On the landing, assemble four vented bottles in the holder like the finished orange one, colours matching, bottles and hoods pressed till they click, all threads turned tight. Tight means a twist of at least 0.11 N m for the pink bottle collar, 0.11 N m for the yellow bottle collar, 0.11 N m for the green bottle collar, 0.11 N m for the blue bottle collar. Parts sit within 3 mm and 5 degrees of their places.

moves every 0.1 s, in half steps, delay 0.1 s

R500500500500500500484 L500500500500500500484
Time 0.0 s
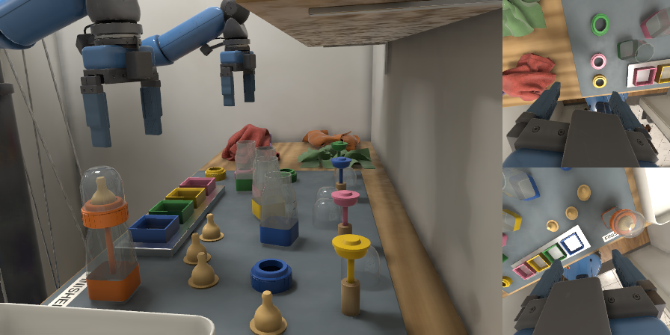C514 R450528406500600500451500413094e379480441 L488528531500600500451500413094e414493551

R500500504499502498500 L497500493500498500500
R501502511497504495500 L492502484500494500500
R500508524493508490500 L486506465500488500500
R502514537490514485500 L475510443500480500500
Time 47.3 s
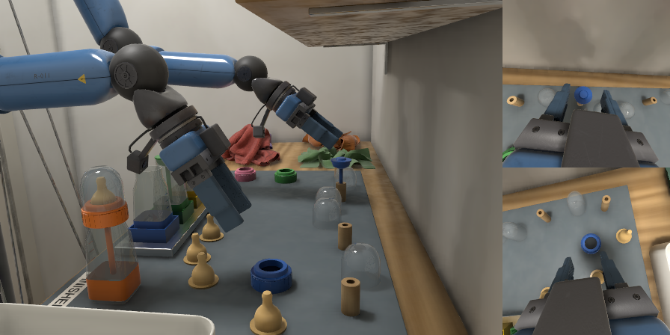C514 R491555384551585490481500402052e382498409 L539544467574561474467500405060e421491507

R526526401501524506500
R523522411501522506500
R518518426501518506500
R511512449500512504500
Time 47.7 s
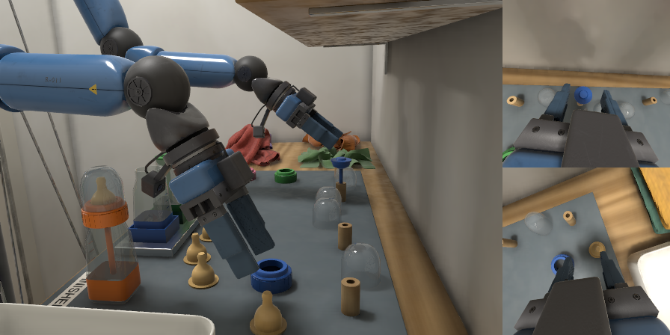C514 R496561364545588484465500406052e395494402 L539544467574561474467500405060e421491507

R505506469500506502500
R503500486
hold
hold
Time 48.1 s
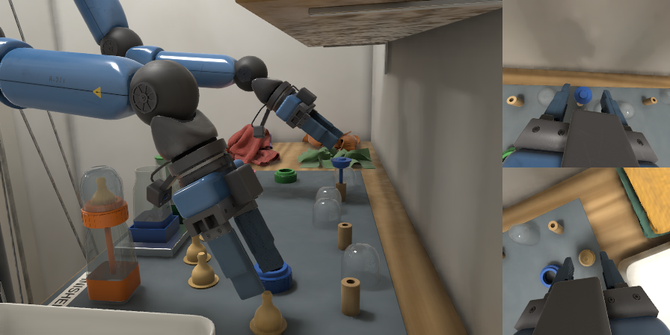C514 R497562358543589482461500408052e400492399 L539544467574561474467500405060e421491507

hold
R500500500500502500500
R500502500 L500500500
R502510500 L502506500
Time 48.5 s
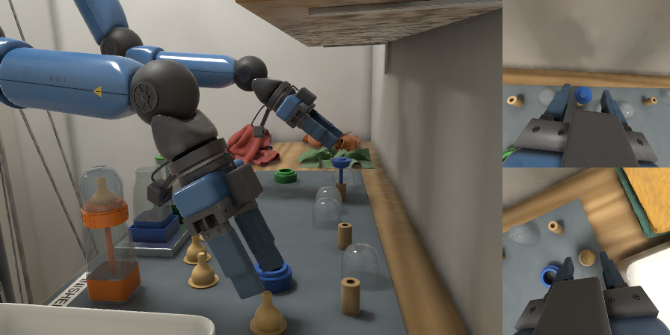C514 R497562358543589482460500408052e400492399 L539544467574561474467500405060e421491507

R504522500 L508516499
R508538499 L514528497
R512550497 L520534496502498500500
R512542497 L516530496
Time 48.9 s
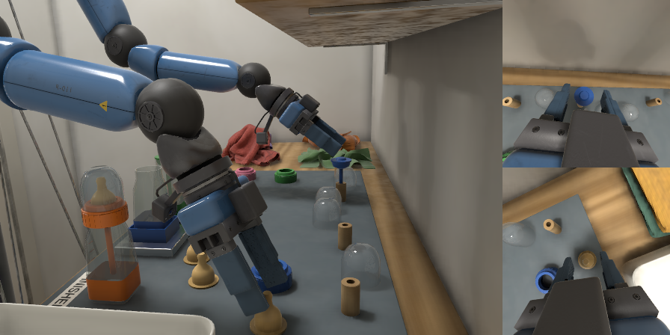C514 R499568357543589482460500408052e403490398 L542549467575561474468500405060e424490506

R506528497500500500478 L510520497500500500481
R502514500 L504510498
L500504500
R498498500
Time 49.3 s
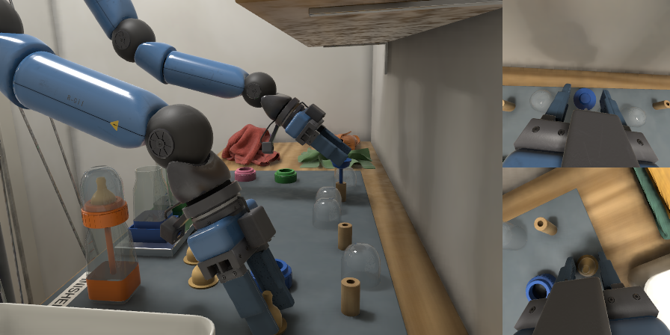C514 R500574357543589482460500408038e408487396 L544553466575562475468500405050e429487504

R498500500
R500500500500500500497 L500498500500500500497
hold
L500500500500500500496
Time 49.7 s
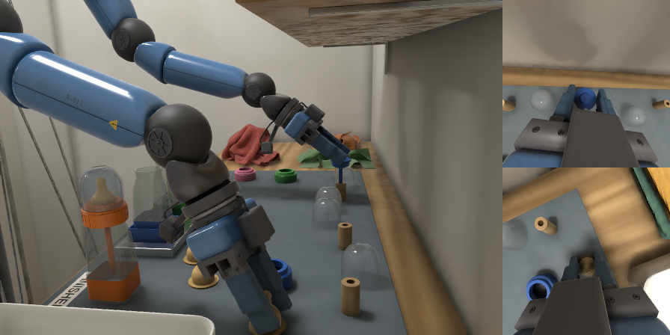C514 R500574357543588482460500408031e409487396 L544553466575561475468500405042e429487504

L500498500500500500508
R498500500 L500488500
L500474500
L498454500
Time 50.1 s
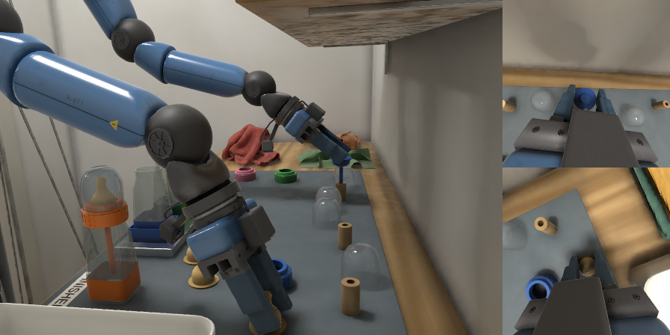C514 R500574357543588482460500408031e409487396 L544552466575562475468500405042e429487504

L498436500
L496430496
L489436493500502500500
L470448483500508500500
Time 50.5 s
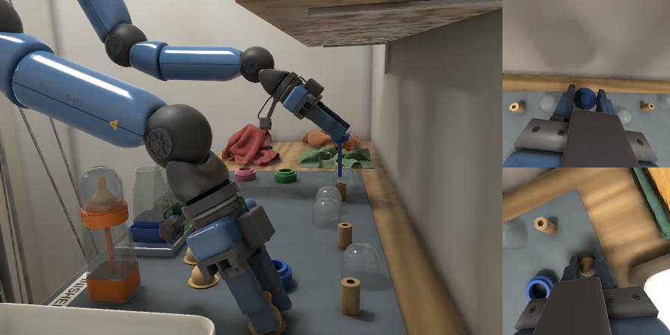C514 R500574357543588482460500408031e409487395 L543540466575562475468500405042e425489506

L447462471500512500500
L425472460500516500500
L413478453500518500500
L408478449500520500500
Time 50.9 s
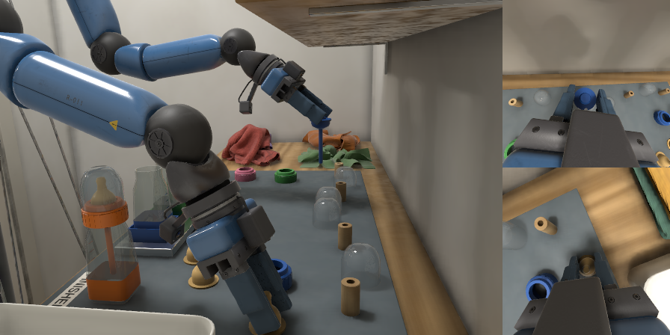C514 R500574357543588482460500408031e408487396 L530530459571562468459500409042e415493507

L408478447498520500500
L408480449498520500500
L406482450500520500500
L406482448500520500500
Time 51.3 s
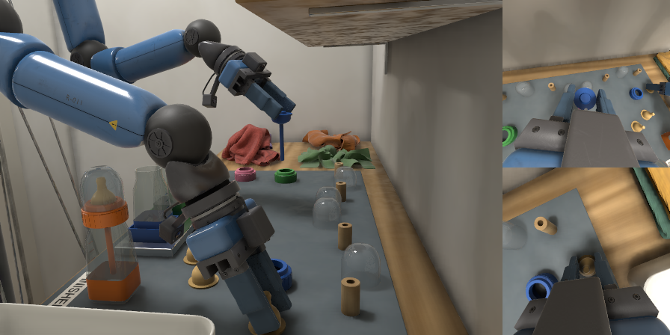C514 R500574357543588482460500408031e408487396 L509525448566562457446500416042e402497511

L408482447500520500500
L408482447500522500500
L406482450500522500500
L406482450498520500500
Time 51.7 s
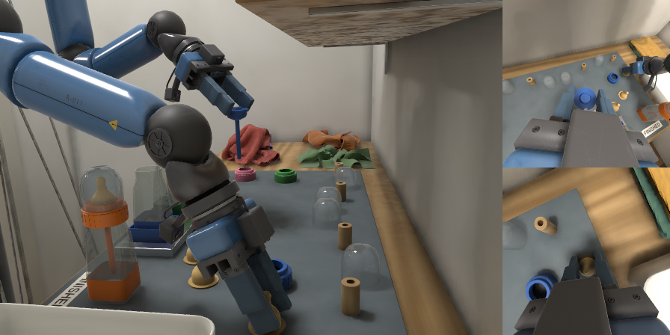C514 R500574357543588482460500408031e409487395 L488521437559562448433501425042e392499515

L408482447498520500500
L406484448500520500500
L408488449500520500500
L417492455500518502500
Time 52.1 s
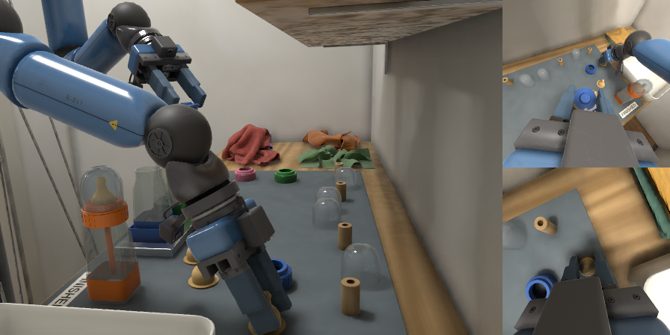C514 R500574357543588482460500408031e408487396 L470518428552562441425501434042e386499519

L430498461500516502500
L453502473498512500500
L472502483498508500500
L487500491
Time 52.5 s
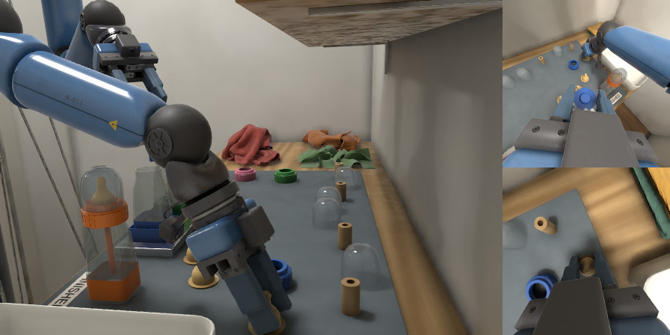C514 R500574357543588482460500408031e408487396 L454517419544562435417500444042e384499522

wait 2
L500500500
hold
L500508500
L500516500
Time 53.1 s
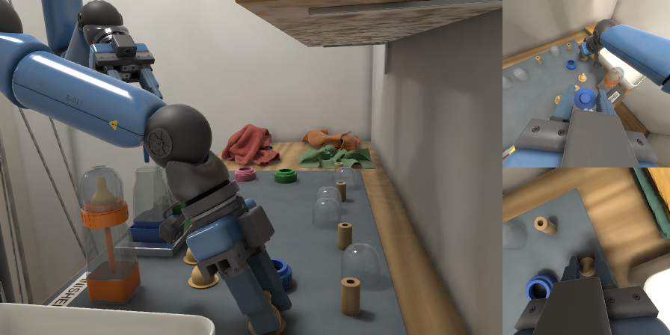C514 R500574357543588482460500408031e408487396 L453517418543562434417500445042e384499522

L500530500
L498546502
L498562502
L500570500
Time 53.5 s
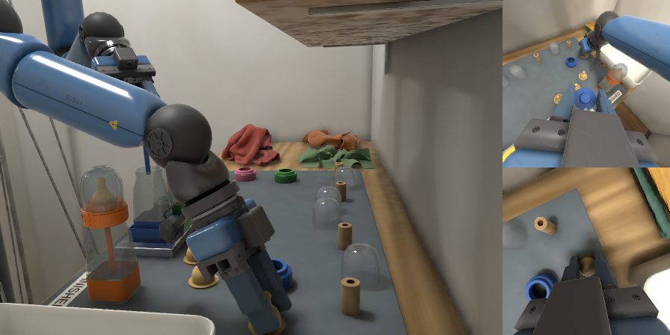C514 R500574357543588482460500408031e408487396 L453523418543562434417500445042e384499523

L500564500
L500552502
L498536502
L500522500500500500514
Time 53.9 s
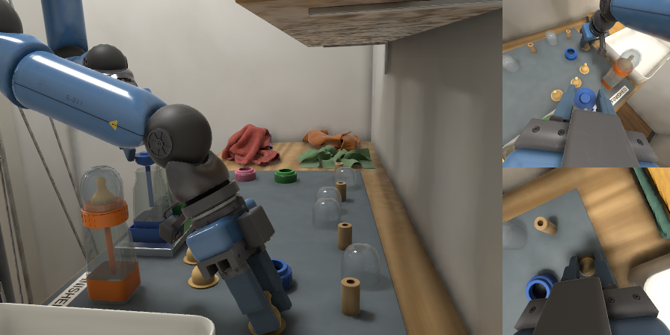C514 R500574357543588482460500408031e408487396 L453537418543562434417500445042e383499524

hold
L500502500
hold
hold
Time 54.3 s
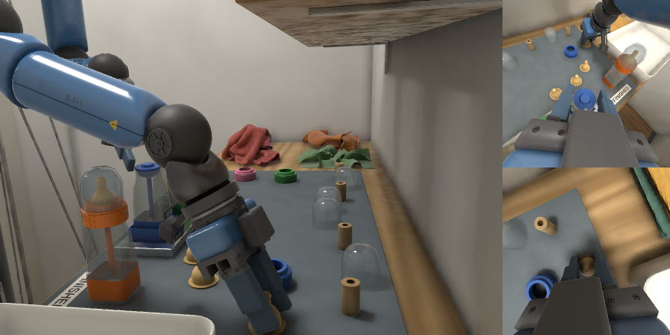C514 R500574357543588482460500408031e408487396 L453540418543561434417500445055e383499523

hold
R500498500
R500488500
R500476502
R495460511500498500500
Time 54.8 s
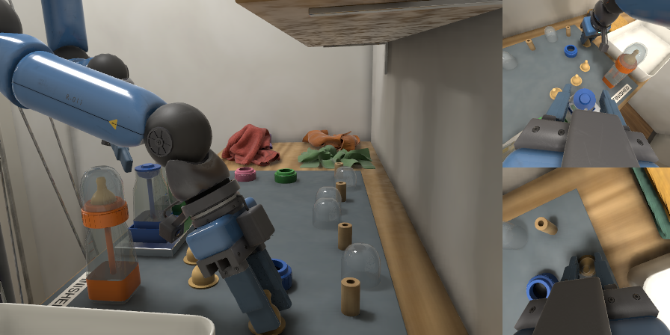C514 R500573357543588482460500408031e408488396 L453541418543562434417500445056e383499523

R491448525500494500500
R479450552500488500500
R468456578500482500500 L498496502
R461460591500480500500 L496488504
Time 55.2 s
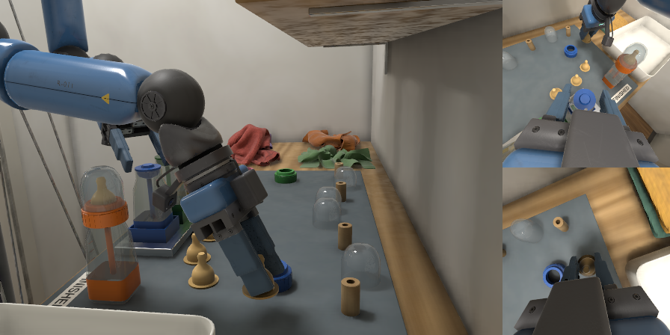C514 R498563363544589484465500406031e400492400 L453540418543562434417500445056e383499523

R458460593500478500500 L493478511
R456462595500478500500 L492468523502496500500
R454462595500478500500 L492466541504492502519
R452462594500476500500 L497476569507486505500
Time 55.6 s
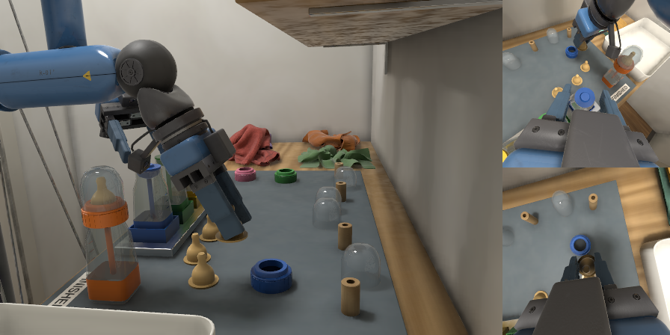C514 R489554383546588490480500402031e385497408 L452536421544562435417500444056e382498526

R450464594502476500500 L504488592509478507500
R450464594502476500500 L509498608511472509500
R452464594500476500500 L512506613511470511500
R452464594500476500500 L512508615511470511500
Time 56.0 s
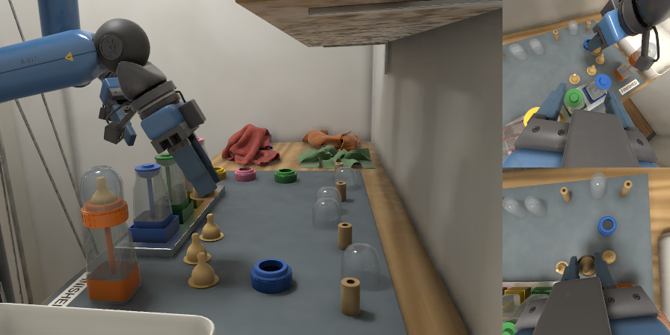C514 R478546404547588499497500400031e371499412 L452533440549568446427500432075e374497534

R450466594502476500500 L512506615511470513500
R450468596502476500500 L512506615511468513500
R450472594502476500500 L510508616509468513500
R455480585500478500500 L512510615509470513500
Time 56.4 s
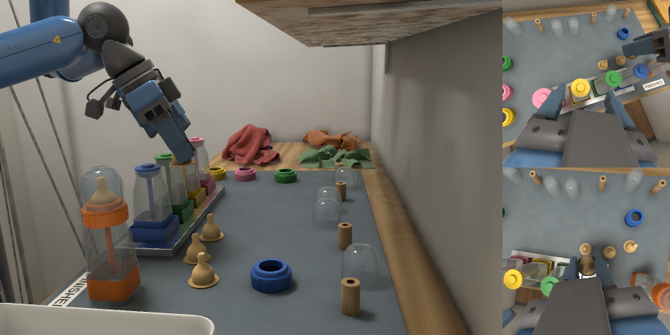C514 R467538424547588507515500401031e361499412 L455534465553577464444500417075e364494538

R462486574500482500500 L514514615510468515500
R472492555502488502500 L516522613508468515500
R483498532502492502500 L520532609506468515500
R494500515 L525546602506468515500
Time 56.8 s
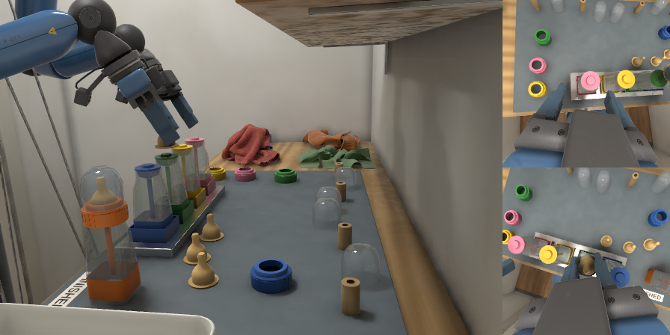C514 R459535439546588512527499404031e357498409 L457536487551583478462500408075e355492532

R498500504 L528558596506468515500
L529568587506470515500
L530576577504472516500
L529574565501474514500
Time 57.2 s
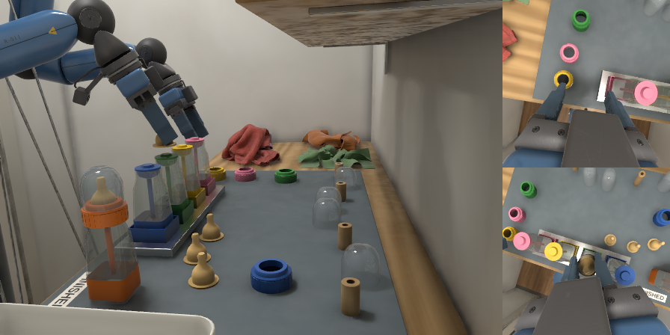C514 R458535442545588514529500404031e357498409 L463549511543590494487500401075e359494521

L526562554501478512500
L518544536503484508500
L510526521502490504500
L503510510500496502500
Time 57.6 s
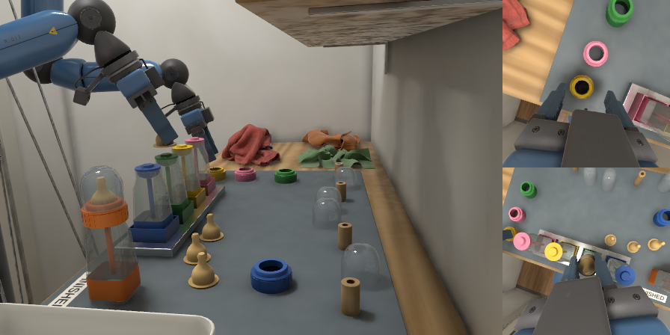C514 R458535442545588514529500404031e357498409 L469563522535594501503500400075e369497518

L500502504
hold
hold
R500510500 L502508500
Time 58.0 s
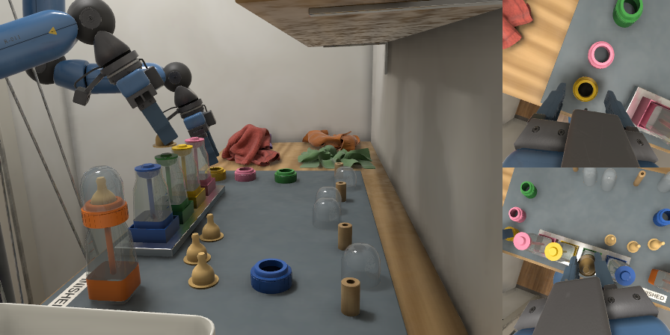C514 R458535442545588514529500404031e357498409 L469564523534594502505500400075e370497518

R502518500 L504520500
R502522500 L506534499
R500520500500500500515 L508542499
R498512500 L508536501
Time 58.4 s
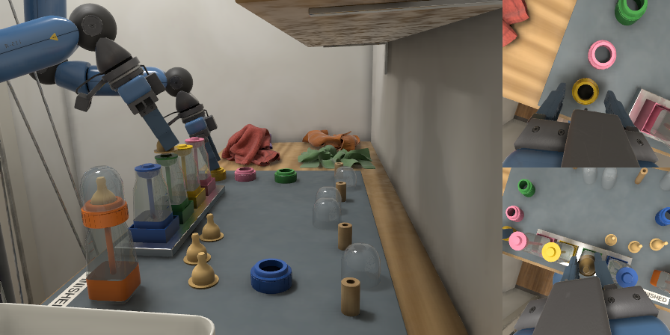C514 R458538442545588514529500404031e357498409 L470569523534594502505500400075e372498518

L504524502500500500478
R500500500 L502512500
hold
L500500500
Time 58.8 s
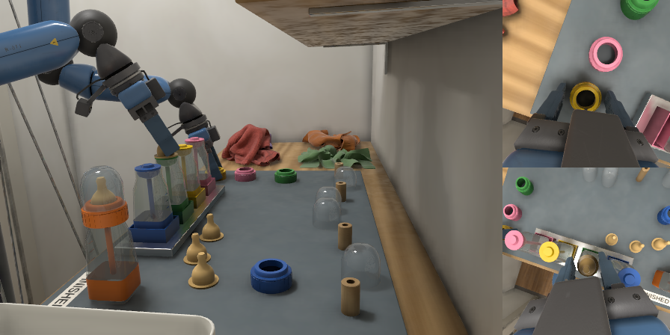C514 R458540442545588514529500404046e356498409 L471574524534594502505500400075e374498518

hold
hold
R500498500
R498490500 L500500500500500500497
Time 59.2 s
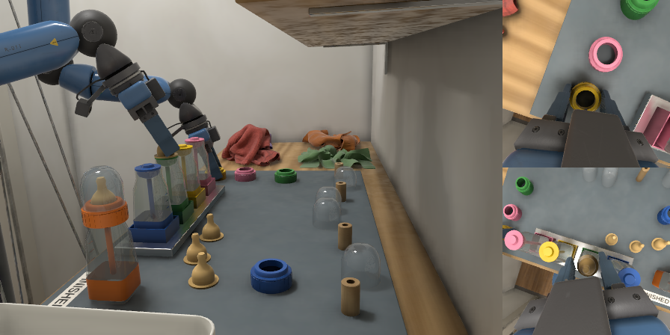C514 R458540442545588514529500404046e356498409 L471575524534594502505500400055e374498518

R496478498
R494466497
R498460496498500502506
R515470494499502506500
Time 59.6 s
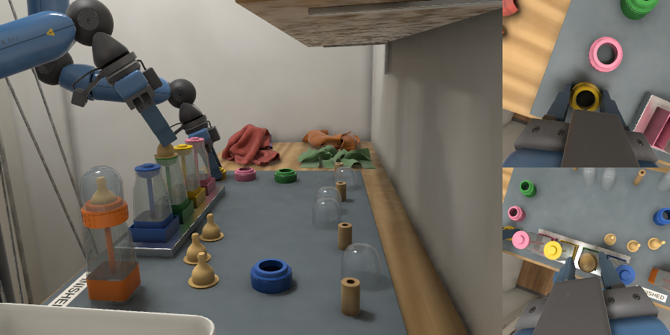C514 R457535441545588514529500404046e356498409 L471575524534594502505500400055e374498518

R535488490497504510500
R546510479496504515500
R549526465494506519500
R539544446494506521500
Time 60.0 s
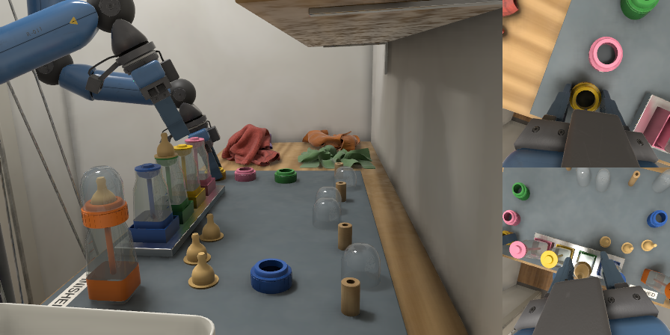C514 R465533438537592511527500404052e366499412 L471575524534594502505500400055e374498518

R525556431494506523500
R514562424494506523500
R510566423492506523500
R508568425492508523500
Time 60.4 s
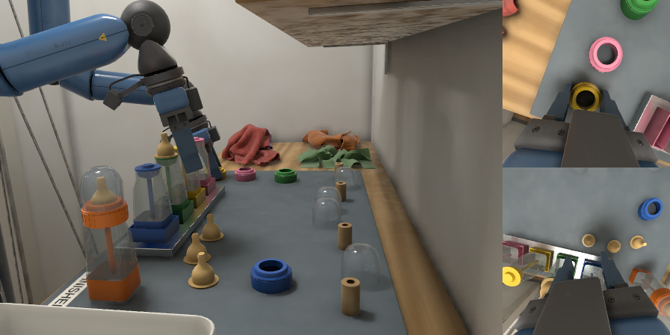C514 R470546423520598505522501403052e378498414 L471575524534594502505500400055e374498518

R508566427494508523500
R507558435496506519500
R504546445496504517500
R502532462497502510500
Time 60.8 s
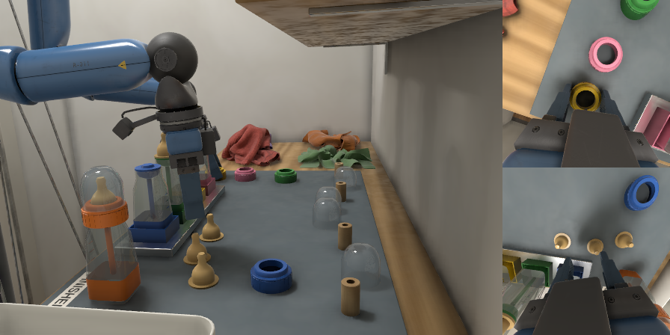C514 R471560408505600502517501402052e388497412 L471575524534594502505500400055e374498518

R502518478499502506500
R501508490
R502500498498500500500
hold
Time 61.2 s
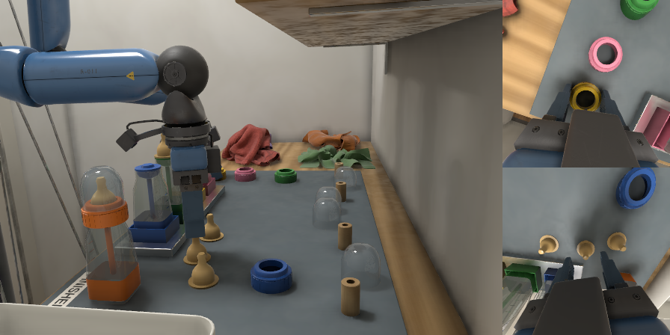C514 R472564403500600501516501401052e393495410 L471575523534594502505500400055e374498518

hold
R498510502
R500522502
R500538500
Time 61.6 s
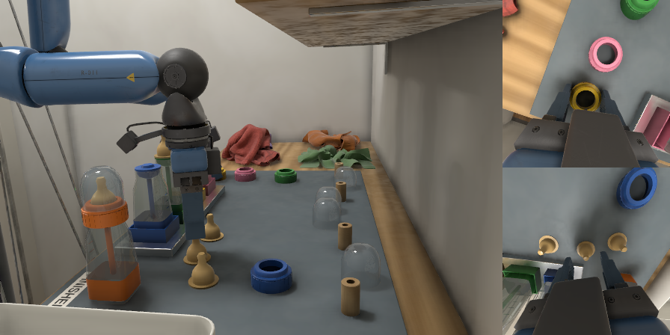C514 R472565403500600500517500401052e393495410 L471575524534594502505500400055e374498518

R500548500
R498542500
R500528500500500500477
R500514500
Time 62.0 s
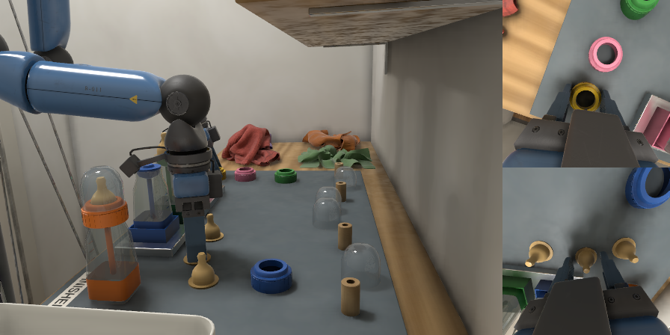C514 R472574403500600500517500401052e395495410 L471575524534594502505500400055e374498518

R500506500
hold
hold
hold
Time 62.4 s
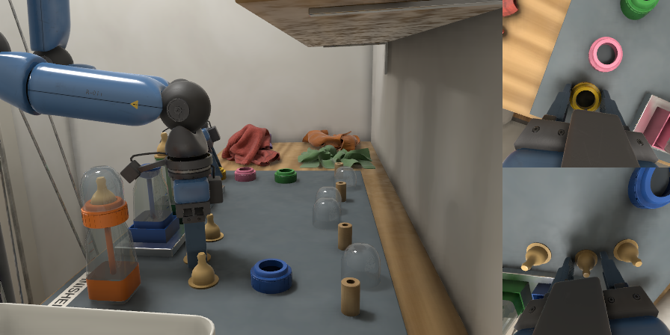C514 R472576403500600500517500401052e395494410 L471575524534594502505500400055e374498518

hold
hold
R500498500
R500490500
R500476502
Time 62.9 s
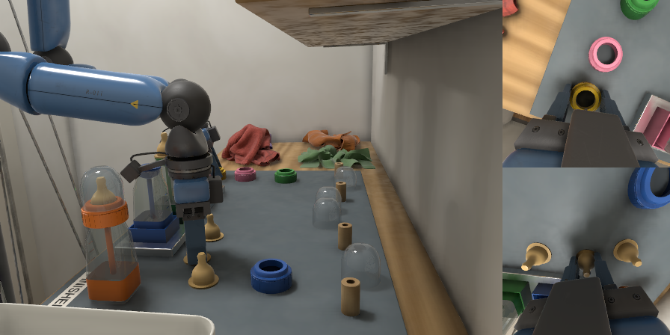C514 R472576403500600500517500401031e395494410 L471575524534594502505500400055e374498518

R496454504
R493434507500502500500
R484420516500504500500
R474410525500504500500
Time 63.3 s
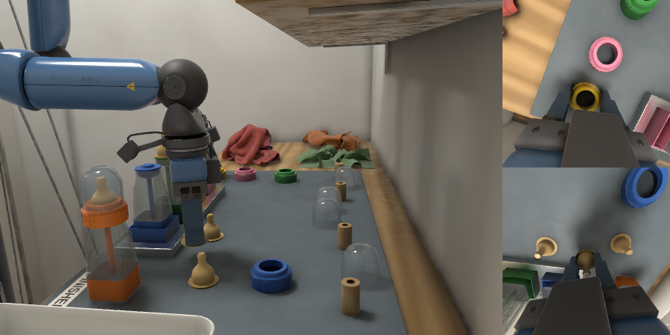C514 R471566404500600500516500401031e392495411 L471575524534594502505500400055e374498518

R469406527500506502500
R467406528500506502500
R463420532500504502500
R457438535500504502500
